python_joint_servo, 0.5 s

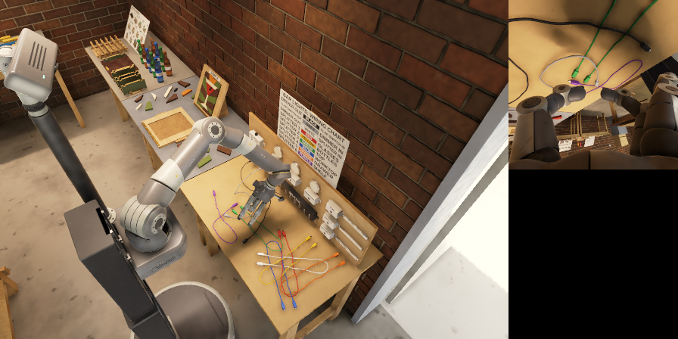R joints -29 73 -40 85 -96 -87 -45, 554 93 952, -40 26 -88, -77 -61 17, 24, tips 0 -25 158, 30 116 165, 0 22 160, -30 124 157. Torso joints 986. Base. Camera 19 -713 2280, 38 56 -74, 83 -56 0
arm.servo_j([-0.507, 1.266, -0.695, 1.484, -1.677, -1.523, -0.785])
arm.gripper.move(0.024)
arm.move_thumb(0.000, -0.025, 0.158)
arm.move_index(0.030, 0.116, 0.165)
arm.move_middle(0.000, 0.022, 0.160)
arm.move_ring(-0.030, 0.124, 0.157)
torso.move(0.986)
base.move(0.000, 0.000, 0.000)

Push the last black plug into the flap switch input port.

arm.servo_j([-0.612, 1.286, -0.769, 1.574, -1.837, -1.455, -1.329])
arm.move_thumb(0.000, -0.024, 0.158)
arm.move_index(0.030, 0.123, 0.159)
arm.move_ring(-0.030, 0.125, 0.157)
